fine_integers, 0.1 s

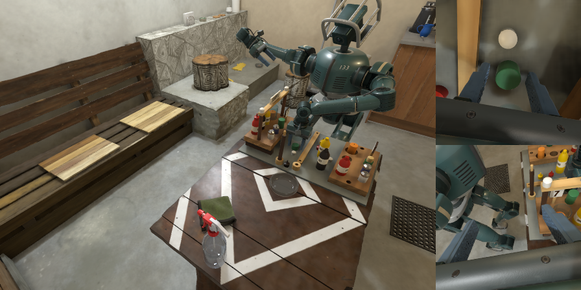R 326 -257 340, -25 79 -57, 95 30 0, 92. L 503 75 35, 0 0 -100, 18 -98 0, 53. Base. Camera 1406 485 784, -52 -58 -63, -73 68 -3
32558,-25729,34019,-13372,-18244,-7008,9232,50303,7488,3523,-31280,-2854,77,5295,0,0,0

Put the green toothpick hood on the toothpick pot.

32549,-25739,34020,-13370,-18244,-7011,9232,50272,7479,2709,-31289,-2859,67,5295,-2,-15,-1
